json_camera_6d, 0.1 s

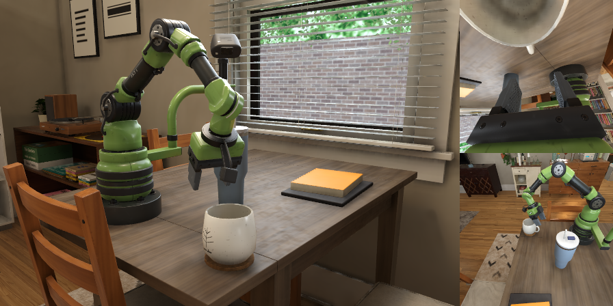R -41 52 783, -20 79 58, -90 9 -42, 60. Camera 340, -1 -98 -19
{"arm": {"position": [-0.041, 0.052, 0.783], "rotation": [0.387, 0.607, -0.694, -0.901, 0.089, -0.424], "gripper": 0.060}}

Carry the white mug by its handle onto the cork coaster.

{"done": true}
